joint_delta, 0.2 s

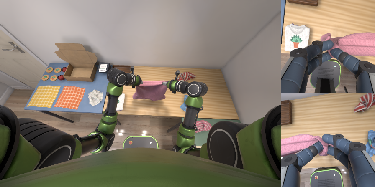R joints 10 -10 139 46 -92 88, 485 -195 413, 62 0 -79, -7 -100 -5, 0, tips 0 -12 143, 12 -1 144, -12 -1 144. L joints -20 2 132 29 -96 114, 485 39 413, 42 0 -91, 0 -100 0, 0, tips 0 12 143, 12 1 145, -12 1 145. Torso joints 837. Base. Head 0 63. Camera 99 -1 1023, 45 0 -89, 0 -100 0

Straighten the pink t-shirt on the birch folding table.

R498506492499501500500t500524486i500482490m500482489 L503505492502501498500t500475486i500519489m500518489 B444500500
